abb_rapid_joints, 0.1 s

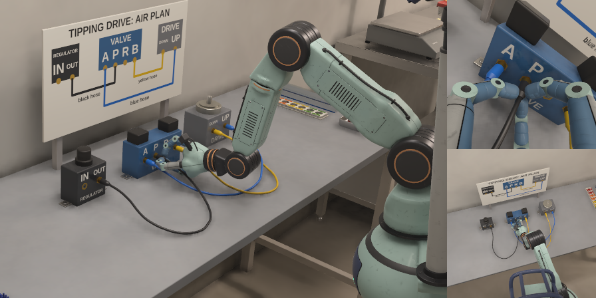R joints 14 47 114 -1 -64 90, 622 -168 898, 94 -23 -26, -23 -97 3, 9, tips 0 -12 132, 11 7 132, -10 5 132. Torso joints 268. Base. Camera 76 1590 1769, 19 -89 -41, -96 -25 9
MoveAbsJ [14.2,46.9,114.2,-0.6,-63.6,90.3], vmax, fine, tool0;
g_MoveTo 8.5;
Set_thumb [0.0,-12.4,132.1];
Set_index [11.4,6.9,132.0];
Set_middle [-9.7,5.4,132.3];
Set_torso [267.7];
Set_base [0.0,0.0,0.0];

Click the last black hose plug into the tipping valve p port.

MoveAbsJ [14.1,47.0,113.2,-0.2,-63.1,90.2], vmax, fine, tool0;
Set_thumb [0.0,7.1,118.0];
Set_index [-13.2,-7.3,108.8];
Set_middle [13.7,-7.6,108.5];
